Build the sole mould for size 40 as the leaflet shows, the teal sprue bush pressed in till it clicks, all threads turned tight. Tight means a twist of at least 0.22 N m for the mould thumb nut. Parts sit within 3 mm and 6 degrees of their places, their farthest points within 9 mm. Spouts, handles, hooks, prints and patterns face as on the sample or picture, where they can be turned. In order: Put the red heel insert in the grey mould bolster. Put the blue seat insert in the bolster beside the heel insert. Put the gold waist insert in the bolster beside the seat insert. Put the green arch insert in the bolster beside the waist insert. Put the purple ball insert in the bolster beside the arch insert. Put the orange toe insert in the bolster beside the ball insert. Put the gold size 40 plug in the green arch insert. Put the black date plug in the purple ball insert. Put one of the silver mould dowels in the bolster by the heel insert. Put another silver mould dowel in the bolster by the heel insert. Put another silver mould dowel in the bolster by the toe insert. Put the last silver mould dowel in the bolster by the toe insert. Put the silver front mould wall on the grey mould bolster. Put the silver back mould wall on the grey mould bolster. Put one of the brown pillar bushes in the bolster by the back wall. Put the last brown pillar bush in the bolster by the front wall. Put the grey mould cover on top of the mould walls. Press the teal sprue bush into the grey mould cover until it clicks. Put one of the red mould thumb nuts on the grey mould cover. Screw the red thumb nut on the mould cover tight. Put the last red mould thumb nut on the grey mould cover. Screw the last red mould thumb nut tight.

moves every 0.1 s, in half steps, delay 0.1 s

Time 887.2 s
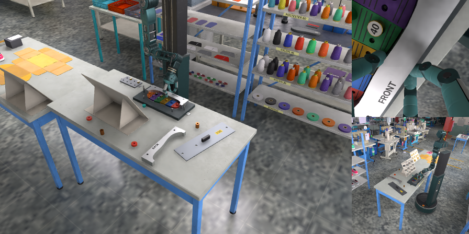C538 R489783690501600499561501579025t500453653i506504651m494504652e453730752

R500492500t500499500i501501499m499501499
R500480500t500496500i506503500m495503500
R498466501t500489500i518511501m483510500
R489452501500502500500t500484499i529517501m473515500
R477446501500504500500t500483499i532518501m468519500
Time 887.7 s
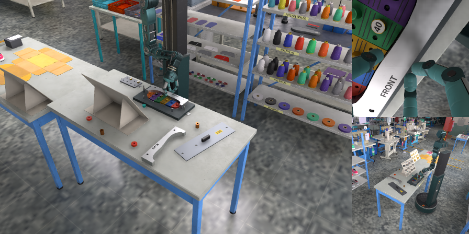C538 R489778690500600498561501579046t500445653i517510651m484509652e453730751

R447450503500512500500t500488500i524514501m475515501
R417460506502522501500t500495500
R398476507502528501500t500501500m493504500
R391490507501532502500t500504500
R389498506501534502500t500504500
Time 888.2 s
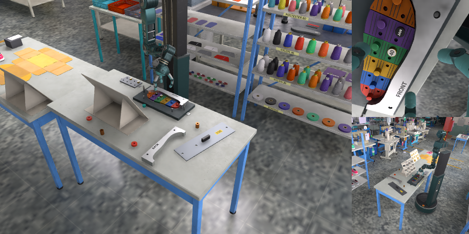C538 R470768691501600499574500567098t500432652i545526653m455526653e450729759

R392500505500536500500t500504500
R401502503500536500500t500505500
R415500504499532502500t500505500
R439500502501524502500t500505500
R458502500501516502500t500505500
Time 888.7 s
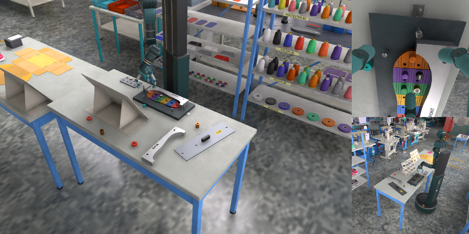C538 R444767692501600499591499542095t500439652i545526653m454527652e453729763

R479502500499510502500t500505500
Rt500504500
Rt500504500
hold
hold
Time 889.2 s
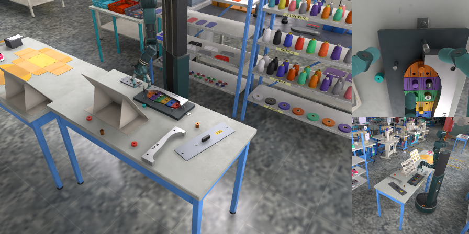C538 R441768692500600499593500537090t500445652i545526653m454527652e454729762

B496500504
B489500512
B480500523
R506498502 B472499532
B464499540
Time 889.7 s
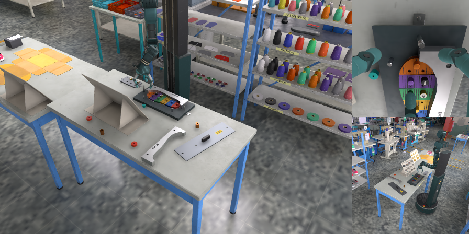C538 R448768694500600500591500541090t500446652i545526653m454527652e460729765

R506498502 B457498547
B451498554
R502498501500498500500 B445497561
B440496567
B435496572
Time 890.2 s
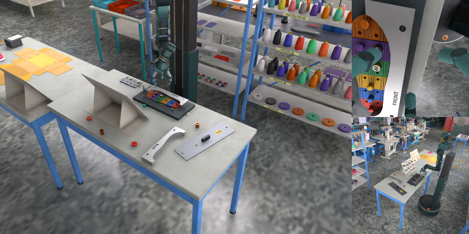C538 R482768706500600500581500558090t500446652i545526653m454527652e480729779

B432495574
B429495577
B427494580
B427494580
B427494580
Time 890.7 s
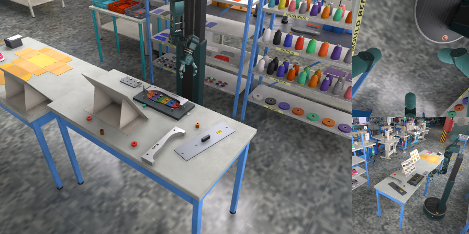C538 R526768735500600500561500579090t500446652i545526653m454527652e504729805

R498500501 B429495577
B431495574
B435495571
B438495568
B443496561
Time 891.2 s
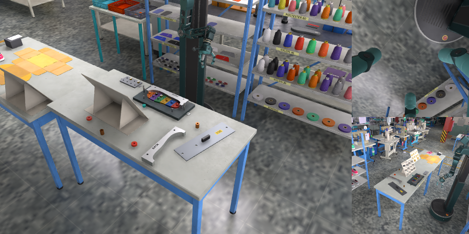C538 R559768775500600500537500593090t500446652i545526653m454527652e518729835

B448497554
B455497547
R497500497 B462498542
B470498532
B478498523
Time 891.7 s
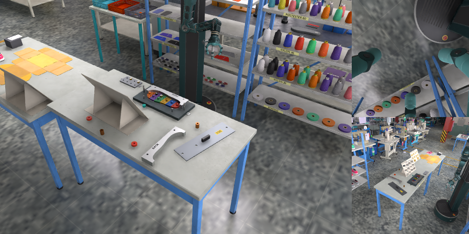C538 R574767806500600499519500598090t500446652i545526653m454527652e522729856

R498502494 B486499514
R499502494500502500500 B494499506
B503499506
B511499513
B520499525
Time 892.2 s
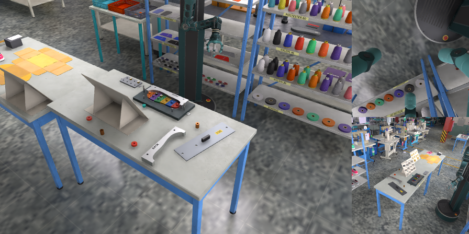C538 R576768811500600499516501599090t500446652i545526653m454527652e523729857

B528500537
B535501548
B542502556
R502500500 B549503562
R502500500500498500500 B555504568
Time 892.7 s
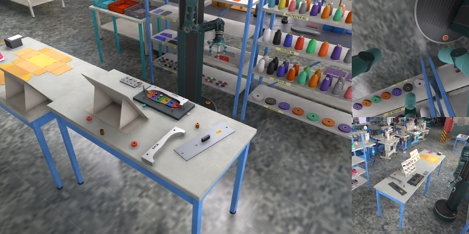C538 R585768800501600499504501600090t500446652i545526653m454527652e527729836

B561504573
B566505576
B569506580
B571507583
B573507582
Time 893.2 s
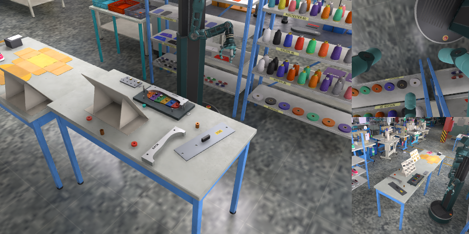C538 R606768782501600500476501597090t500446652i545526653m454527652e541729802

B574507580
B574507579
B572507577
B569506572
B565506568
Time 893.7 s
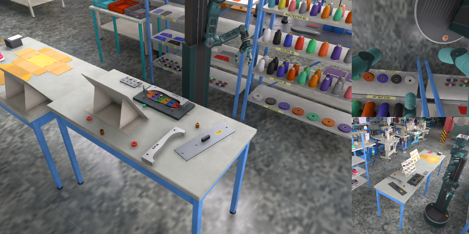C538 R636768770501600500449500586090t500446652i545526653m454527652e567729770

B561505563
B557505558
B551504551
B544503544
R499500502 B537503536
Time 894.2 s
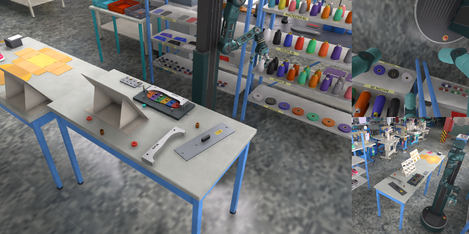C538 R661768766501600500431500572090t500446652i545526653m454527652e593729751

B529502529
B521502519
B512502509
R496498502500502500500 B505502503
B502502499
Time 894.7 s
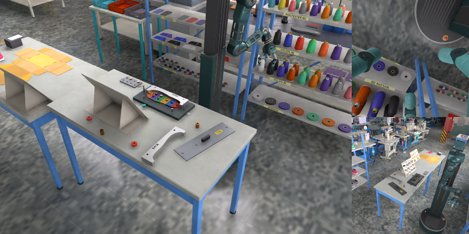C538 R671768766501600500425500566090t500446652i545526653m454527652e603729746

R497498500500500500500 B504502498
B509502496
B513502493
B516501488
B519501483
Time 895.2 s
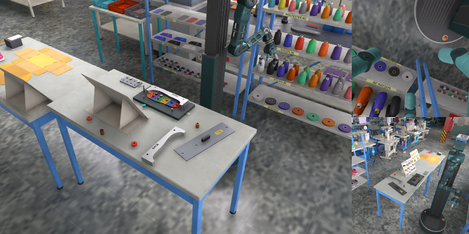C538 R674768764501600500425500567090t500446652i545526653m454527652e607729743

B523501480
B527501477
B530500472
B533500468
R503502497 B537499467
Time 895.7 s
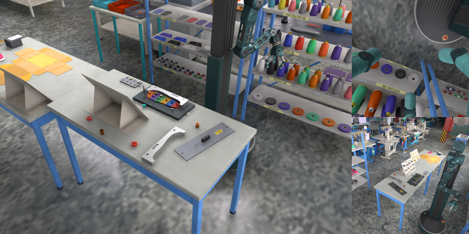C538 R686768753501600500428500570090t500446652i545526653m454527652e618729735

B540499466
B543498465
B546498465
B549497464
B551497463
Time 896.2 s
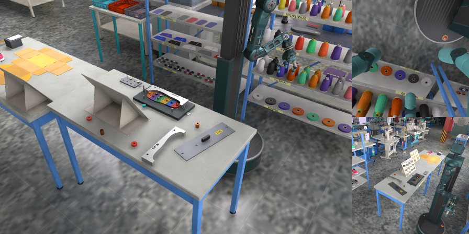C538 R703768733501600500435500576090t500446652i545526653m454527652e635729721

B554497463
B557496464
B560496464
B562496464
B564496465
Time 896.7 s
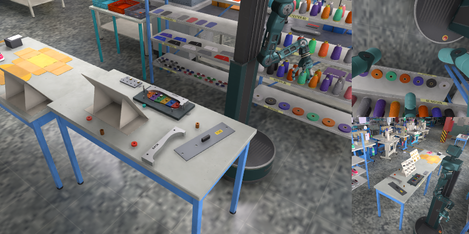C538 R723768703500600500445500584090t500446652i545526653m454527652e654729700

B566496464
B567496465
B569496465
B571496464
B573496464
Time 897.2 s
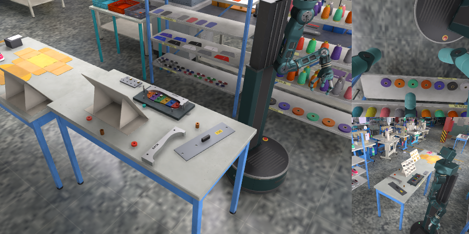C538 R743768665500600500458500591090t500446652i545526653m454527652e674729671

B574496462
B575496462
B576496461
B577496460
B578496460
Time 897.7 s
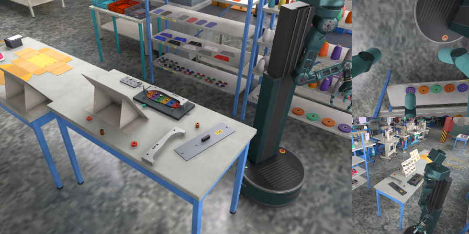C538 R758768621500600500472500596090t500446652i545526653m454527652e691729637

B578496460
B579497460
B578497460
B579497460
B579497459
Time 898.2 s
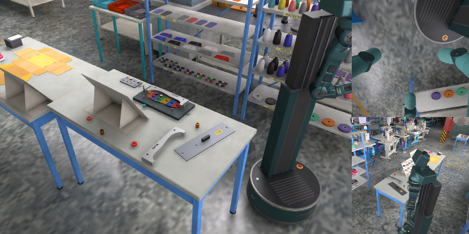C538 R767768572500600500488500599090t500446652i545526653m454527652e703729599

B578497460
B578497459
B577497460
B576497460
B575497461
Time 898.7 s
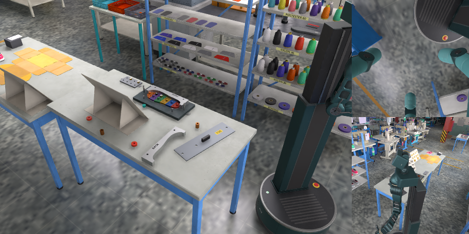C538 R768768523500600500504500600090t500446652i545526653m454527652e709729560

B574498462
B573498462
B572498461
B571498461
B569498463
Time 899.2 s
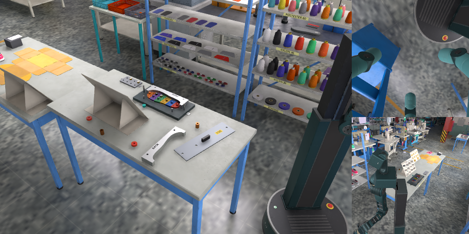C538 R761768477500600500519500598090t500446652i545526653m454527652e709729522

B567498463
B565498464
B563498465
B561498466
B559498468
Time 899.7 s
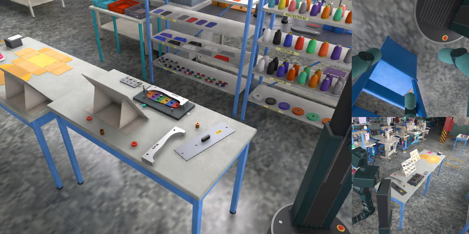C538 R750768437500600500532500595090t500446652i545526653m454527652e704729490

B556498470
B553499471
B551499473
B548499474
B545499474
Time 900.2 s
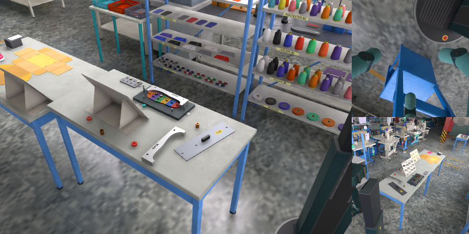C538 R736768406500600500542500591090t500446652i545526653m454527652e697729464

B542499477
B539499479
B536499481
B532499482
B529499484
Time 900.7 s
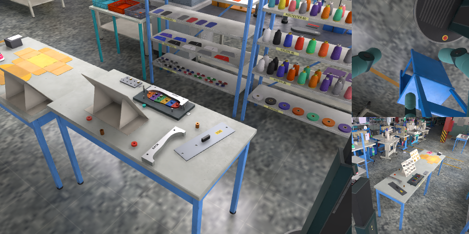C538 R724768384500600500549500587090t500446652i545526653m454527652e690729446

B526499487
B523499489
B519500491
B515500492
B512500493
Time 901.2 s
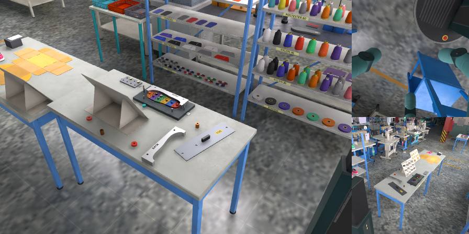C538 R716768372500600500553500585090t500446652i545526653m454527652e686729436

B508500494
B505500496
B503500496
B509500488
B521499476
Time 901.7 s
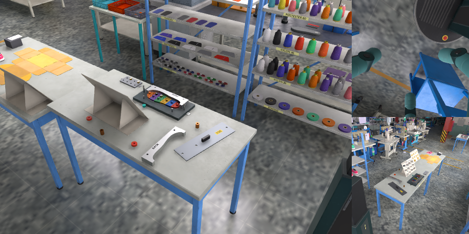C538 R714768368500600500555500584090t500446652i545526653m454527652e684729433

B535499464
B547498455
B556497446
B561497439
B564496436
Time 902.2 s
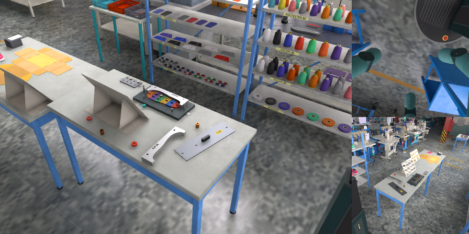C538 R691768347500600500568500574090t500446652i545526653m454527652e671729414

R499498504 B565496434
B563496436
B558497442
B550497448
B540498459
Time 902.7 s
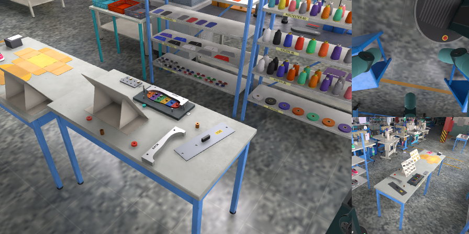C538 R653768323500600500583500556090t500446652i545526653m454527652e649729393

B528499471
B515499486
hold
R507498503
hold
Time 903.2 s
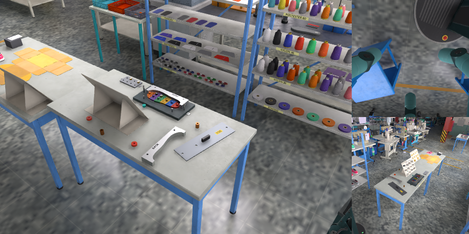C538 R640768318500600500587500550090t500446652i545526653m454527652e644729389

hold
hold
hold
hold
hold
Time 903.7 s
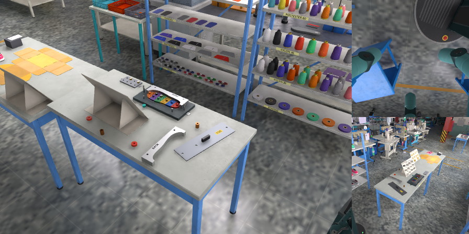C538 R640768318500600500587500550090t500446652i545526653m454527652e644729389

hold
B501500499
B505500496
B511500491
B517500486
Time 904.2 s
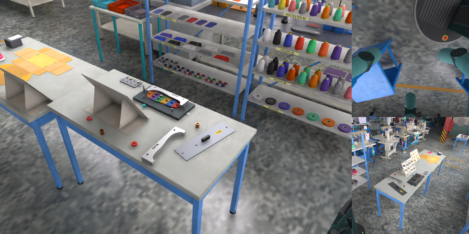C538 R639768318500600499587500549090t500446652i545526653m454527652e642729388

B522500483
B527500479
B533500475
B538499469
B543499463
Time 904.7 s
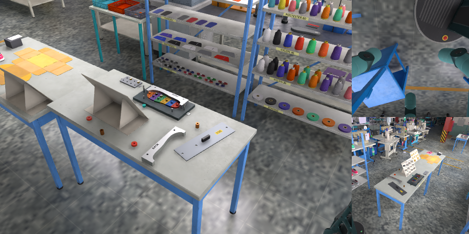C538 R621768311500600499591500541090t500446652i545526653m454527652e630729381

B547499459
B551498455
B556498449
R498500501 B560497446
B563497443
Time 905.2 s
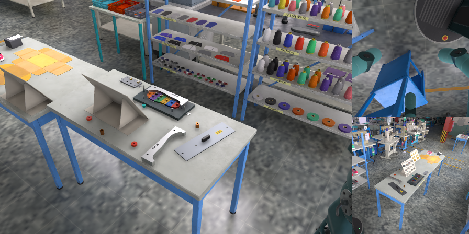C538 R587768303500600500597500525090t500446652i545526653m454527652e605729370

B566497440
B568496438
B570496435
B573495433
R498500502 B574495433
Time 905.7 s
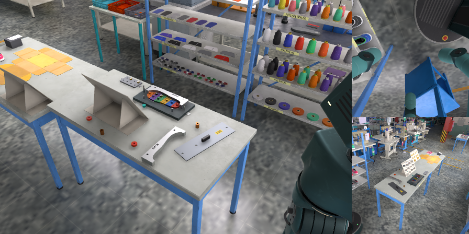C538 R539768303500600500600500503090t500446652i545526653m454527652e572729364

B575495432
B576495433
B576495432
B576495431
B575495433
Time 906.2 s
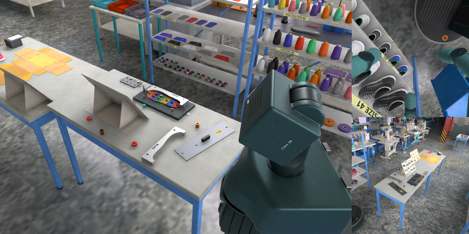C538 R487768315500600500597500477090t500446652i545526653m454527652e534729365

B574495434
B573495435
B570495437
B568496440
B565496444
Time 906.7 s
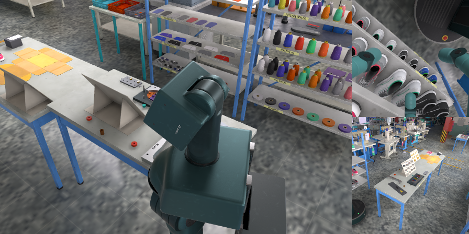C538 R441768339500600500589500454090t500446652i545526653m454527652e500729376

B563496446
B559496449
B555497453
B550497458
B546498462
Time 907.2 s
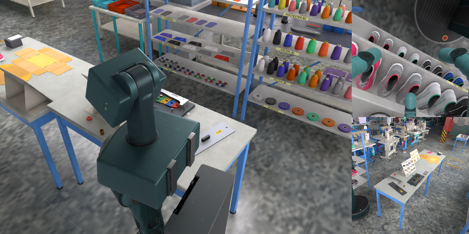C538 R409768366500600500577500437090t500446652i545526653m454527652e475729390

B542498467
B537499472
B531499476
B526499481
R503498497 B521500485
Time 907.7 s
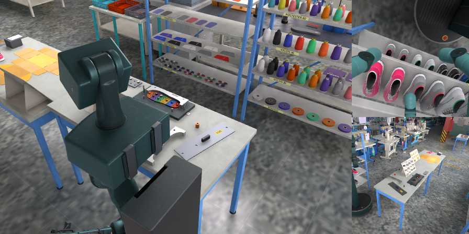C538 R392768387500600500569500427090t500446652i545526653m454527652e461729401

B515500490
B509500493
R502500497 B505500495
B505500492
B511500481
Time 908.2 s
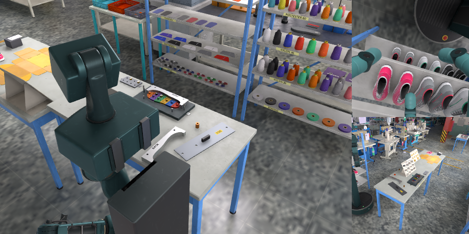C538 R387768392500600500567500425090t500446652i545526653m454527652e458729404

B521499467
B531499456
B539498448
R495502509 B544498439
B549497431
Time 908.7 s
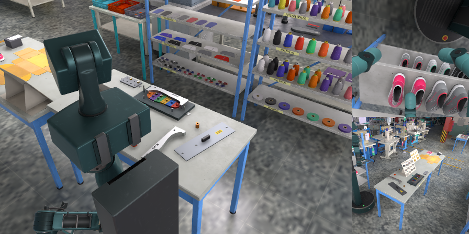C538 R379768414500600500554500416090t500446652i545526653m454527652e449729416

B551497427
B552497424
B551496425
B548497428
B544497436
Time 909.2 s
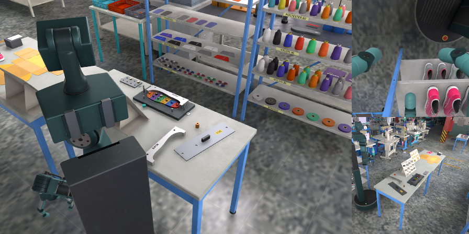C538 R370768456500600500529500404090t500446652i545526653m454527652e438729438

B538498445
R503498496 B531498455
B522499468
B513499482
hold
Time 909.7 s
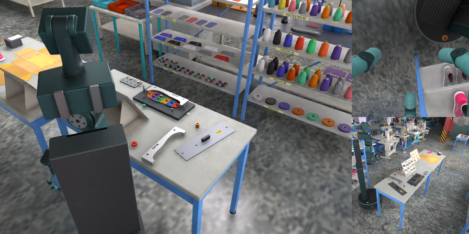C538 R371768482500600500513500401090t500446652i545526653m454527652e435729451

R498498494
hold
hold
hold
hold
